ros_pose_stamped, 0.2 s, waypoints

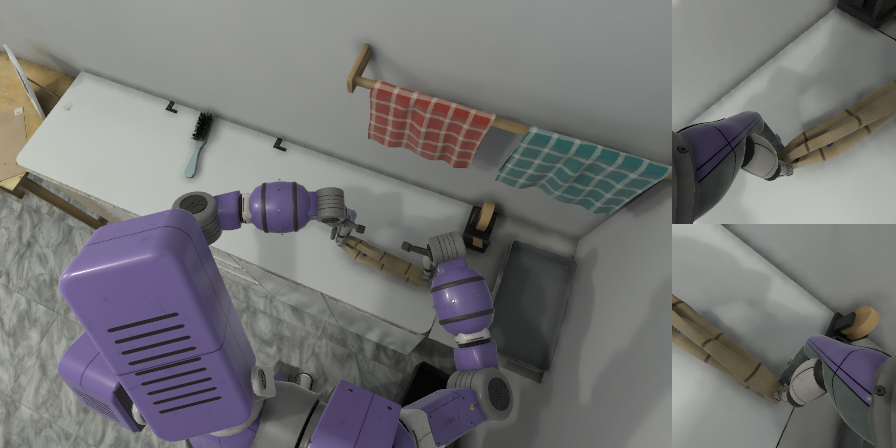R 461 -214 860, -48 1 -88, 88 -1 -48, 0, tips 15 40 125, 21 53 126, 4 48 125, -13 47 122. L 464 27 860, -48 1 -88, -88 1 48, 0, tips 15 -41 125, 21 -54 126, 4 -47 126, -13 -47 122. Base. Camera 144 -190 1965, 30 21 -93, 39 -92 -8
right_pose: {position: {x: 0.4610, y: -0.2142, z: 0.8603}, orientation: {x: -0.688, y: -0.682, z: 0.173, w: 0.177}}
right_gripper: {position: 0.0000}
right_thumb: {thumb_x: 0.0149, thumb_y: 0.0395, thumb_z: 0.1247}
right_index: {index_x: 0.0213, index_y: 0.0526, index_z: 0.1263}
right_middle: {middle_x: 0.0041, middle_y: 0.0479, middle_z: 0.1251}
right_ring: {ring_x: -0.0130, ring_y: 0.0468, ring_z: 0.1218}
left_pose: {position: {x: 0.4640, y: 0.0274, z: 0.8601}, orientation: {x: 0.680, y: -0.690, z: -0.180, w: 0.173}}
left_gripper: {position: 0.0000}
left_thumb: {thumb_x: 0.0147, thumb_y: -0.0408, thumb_z: 0.1251}
left_index: {index_x: 0.0210, index_y: -0.0535, index_z: 0.1264}
left_middle: {middle_x: 0.0041, middle_y: -0.0474, middle_z: 0.1261}
left_ring: {ring_x: -0.0127, ring_y: -0.0470, ring_z: 0.1217}
base: {forward: 0.0000, left: 0.0000, turn_left: 0.000}

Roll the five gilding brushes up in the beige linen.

right_pose: {position: {x: 0.4626, y: -0.2134, z: 0.8550}, orientation: {x: -0.686, y: -0.677, z: 0.187, w: 0.193}}
right_thumb: {thumb_x: 0.0170, thumb_y: 0.0565, thumb_z: 0.1183}
right_index: {index_x: 0.0197, index_y: 0.0397, index_z: 0.1213}
right_middle: {middle_x: 0.0039, middle_y: 0.0439, middle_z: 0.1234}
left_pose: {position: {x: 0.4663, y: 0.0270, z: 0.8551}, orientation: {x: 0.676, y: -0.686, z: -0.193, w: 0.187}}
left_thumb: {thumb_x: 0.0161, thumb_y: -0.0575, thumb_z: 0.1191}
left_index: {index_x: 0.0200, index_y: -0.0419, index_z: 0.1220}
left_middle: {middle_x: 0.0046, middle_y: -0.0419, middle_z: 0.1232}
